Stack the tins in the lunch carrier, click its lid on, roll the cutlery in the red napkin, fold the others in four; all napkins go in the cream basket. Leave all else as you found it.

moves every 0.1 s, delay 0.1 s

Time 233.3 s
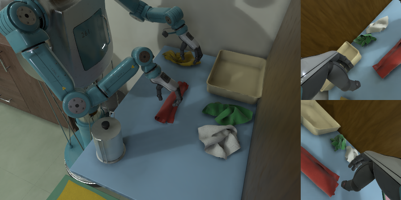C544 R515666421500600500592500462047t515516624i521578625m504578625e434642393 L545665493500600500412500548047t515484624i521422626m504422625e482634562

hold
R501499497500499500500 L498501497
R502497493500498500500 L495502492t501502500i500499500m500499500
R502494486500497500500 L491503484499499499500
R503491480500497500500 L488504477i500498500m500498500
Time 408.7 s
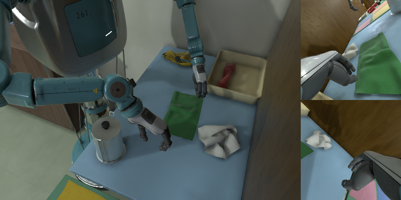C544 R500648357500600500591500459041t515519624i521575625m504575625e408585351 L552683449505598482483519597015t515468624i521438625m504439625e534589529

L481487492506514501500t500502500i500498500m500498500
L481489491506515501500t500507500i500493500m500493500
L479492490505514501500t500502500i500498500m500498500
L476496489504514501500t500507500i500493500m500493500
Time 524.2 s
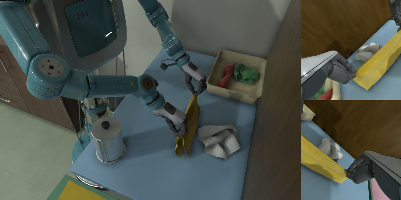C544 R520668382511599494589488455000t514545622i518556624m505550622e432594367 L544668435508599490412512546000t514456622i519445624m504446623e505622524

R487513505501504501500 L486513506501500501500
R487512506501504502500e497505502 L486512506501500502500
R486512507501504502500 L486512506
R486512506501504501500 L487512506
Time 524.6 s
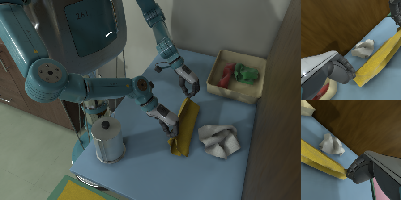C544 R514674385509599495586490450000t514545622i518556624m505550622e430598368 L538674437506599491412509546000t514456622i519445624m504446623e501624526

R486513506501504501500 L486513507501500501500
R486513506501504502500i502483493 L486513507501501502500
R486513507501504502500 L487513506501501502500
R487512506501504502500 L487512506501500502500
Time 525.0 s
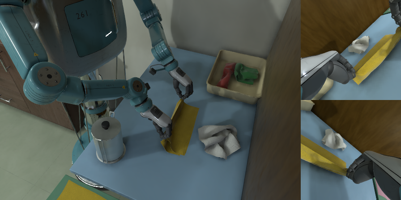C544 R507680388506600496583493444000t516545622i521556625m505550622e426602370 L531680440504600492412507547000t514456622i519445624m504446623e497625528

R487512506501503502500t503519491 L486512506501500502500e495501504
R487512506501503501500 L486512506501500502500e496501504
R486512506501504501500m500495498 L487512507
R487511506501504501500 L488511506501500501500
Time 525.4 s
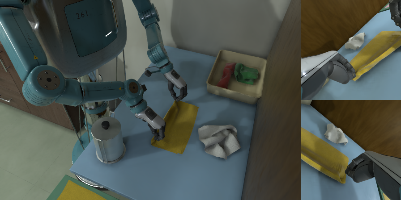C544 R502684390504600497580495440000t515551620i523549623m505552623e425605371 L526684443501600493412504547000t514456622i519445624m504446623e495625530

R491508505t500493505i498502503m499499502e499502502 L491508504501500501500
R496504502500501501500t501492505e502499501
Ri498500502m500498502 L499501500
Rt502504498i498492497m501497499
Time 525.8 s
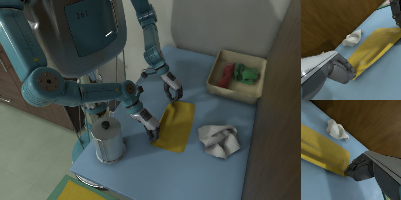C544 R498688392503600498578497437000t514549623i522553626m504552625e424606372 L522688445500600495412503547000t514456622i519445624m504446623e493626531

R500500500t502501500i499494498m501498499 L500500500
Rt501497501i499498499m500500499
Rt501497500i500498499
Rm499500500
hold
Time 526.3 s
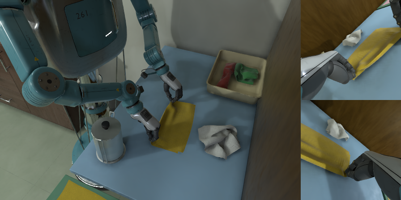C544 R498688392502600498578497437000t514548622i522552626m504552625e424606372 L522688445500600495412503547000t514456622i519445624m504446623e493626531

R500499500i500498499
R500497500t500495501i501501501m499502501 L498501501
R500495499t500489501i501506501m499506501 L497503502
R501493499t500487501i500508501m499508501 L495504503
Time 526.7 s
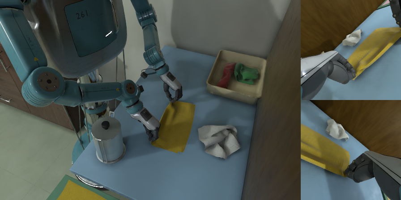C544 R498687392503600498578497437000t513544622i524554627m503553626e424606371 L521688445500600495412503547000t514456622i519445624m504446623e492626531

R501492499500499500500t500491501i499508501m501505500 L494505503500500501500
R501492499t501494501i499508500m501504500 L494505503
R501492498500499500500t501496501m501503500 L495505503t504480491i501516494
R501492498500499500500i500506499 L496503502t503489495i501510496m500502499
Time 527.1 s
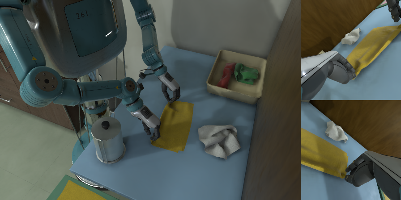C544 R499683391503600498579497438011t514534624i522560627m503560626e423604370 L519690446499600495412502547000t514456622i520445624m504446623e491626532

R502491498500498500500t501497501i500503499m500503500 Lt501503501i501500500m500497501
R503492498500498500500 L499501501t500509502i500495501m500494502
R503492498500498500500t500498500i499501499m501502499 Lt501512502i500493501m500493502
R503492498500497500500t500499500 Lt500511502i500493501m500493501
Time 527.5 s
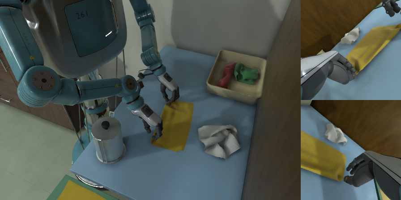C544 R500680390503600498580497440017t515531624i522562626m503562626e423603368 L518691447499600495412502547003t515461623i521443625m504443625e490626532

R503491498t500498500i499502499m501502499 Lm500496500
R503491498500498500500m500502500 Lt500504500i500496500m500496500
R502491497500498500500t500497500i500503500m500503500 L499499501t500503500i500497500m500497500
R502490496500498500500e501491494 L498496501t500503500i500497500m500497500
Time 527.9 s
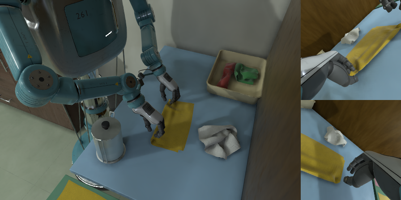C544 R501676389503600498582496443021t515529624i521565625m504565625e423600366 L518691447499600495412502547019t515470624i521436625m504436625e490626533

R502489495500498500500t501496500i500503500m500503500e502490493 L497494501t500503500i500497500m500497500
R502489495500498500500 L497493501t500503500i500497500
R502488495t500496500i500503500m500504500 L498492501t500503500i500497500m500497500
R502487494500498500500t500498500i500503500 L498490502t500503500
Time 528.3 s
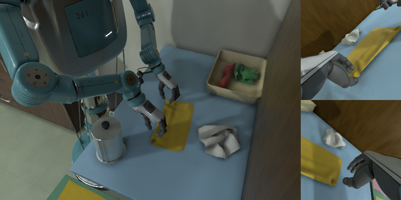C544 R502672388503600498584496445027t515526624i521567625m504567625e423597364 L517688447499600494412502547025t515473624i521433625m504433625e490626533

R503485493500497500500t500498500i500503500m500503500 L500487502500502500500t500503500i500497500m500497500
R503482492500496499500 L505480501499504499500
R503479491499495498500t500498500i500502500m500502500 L510474500499505498500t500503500i500497500m500497500
R504477490499494498500 L512471500499505497500
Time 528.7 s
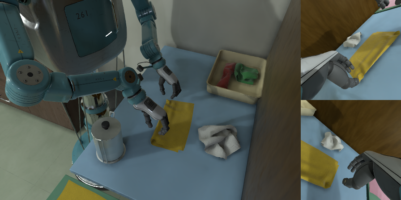C544 R503665385504600498586495450032t515524624i521571625m504571625e422593360 L518681448500600494414503550031t515476624i521430625m504430625e492625536

R504477490499494498500t500498500i500502500e496482489 L512470499498506497500t501503500i500498500m500498500e518488508
R503477489499494498500m500501500 L513469499498506498500e520487507
R503477489499495498500t500498500i500502500m500502500 L515471497499506497500t500502500i500498500m500498500e519489504
R503477486499497498500t500498500 L518476491499507497500
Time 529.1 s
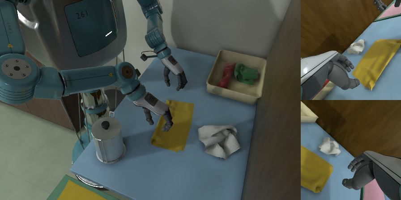C544 R504655380508600497590492458036t515522624i521573625m504572625e420586356 L524668447503600491418508557036t515479624i521428625m504428625e499620539

R503477485499499498500t500497500i500502500m500502500 L521479487500507497500t500502500i500498500m500498500
R503477484499500498500 L523481485500507496500
R502479485499500498500m500501500 L521483486500507496500t500502500i500498500m500498500
R501483488499500498500 L516487489500506497500
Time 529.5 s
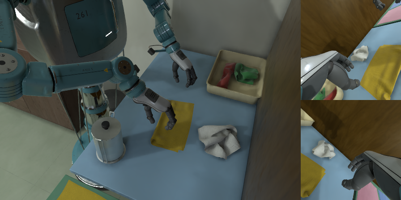C544 R506644373511599495591488459041t515519624i521575625m504575625e416579351 L534658441508599490426513567040t515481624i521426625m504426625e509616536

R501488492499500498500 L511491493500504498500
L506496496
R500499499
hold
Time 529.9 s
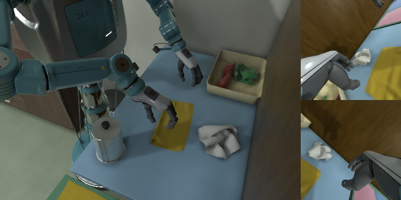C544 R506641371513599494590486459041t515519624i521575625m504575625e414578350 L537656439510599490429514569042t515481624i521425625m504425625e511615534

hold
L499500500 B500500502
B500500512
B500500528
B500500543
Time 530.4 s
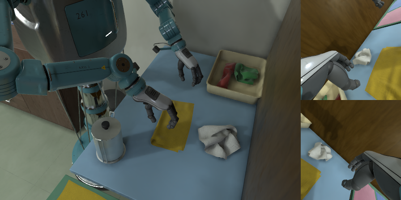C544 R509641373513599495591486462041t515519624i521575625m504575625e419578350 L538656442510599490427514567042t515481624i521425625m504425625e508615538

B500500555
B500500563
B500500567
B500500567
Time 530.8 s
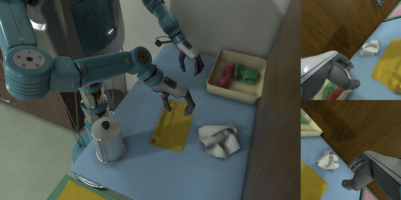C544 R525641389514599497597486478041t515519624i521575625m504575625e442578352 L541656462512599492417514554042t515481624i521425625m504425625e494615553

B500500563
B500500555
R500500500 B500500544
B500500529
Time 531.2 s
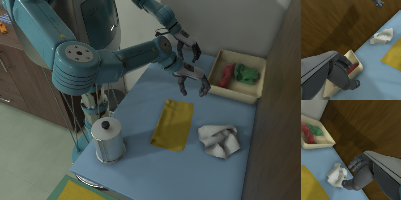C544 R537641408514599499599486495041t515519624i521575625m504575625e459578356 L541656482513599494409514539042t515481624i521425625m504425625e482615562

B500500513
hold
hold
hold
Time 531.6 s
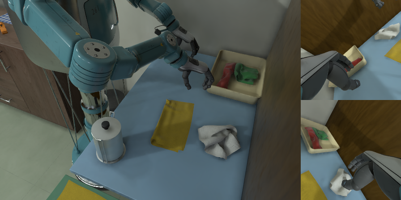C544 R540641414514599500599486500041t515519624i521575625m504575625e465578358 L540656489513599495407514534042t515481624i521425625m504425625e477615565

hold
hold
R500504500e496515500 L500504500e496508497
R500511500e490537501 L500511500e490520494
R500520500e488552503 L500520500e487530491
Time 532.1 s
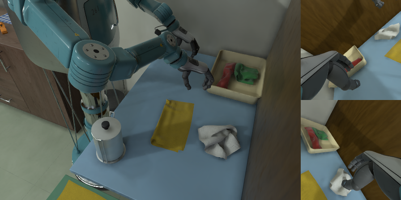C544 R540642414514599500599486500041t515519624i521575625m504575625e463585358 L540657489513599495407514534042t515481624i521425625m504425625e475619564

R500525499e488555505 L500525500e487533490
R500527500e489553507 L500527500e488533491
R500524500500500500500e492546507 L500523500e491530492
R500521500e493542507 L500521500e492528493
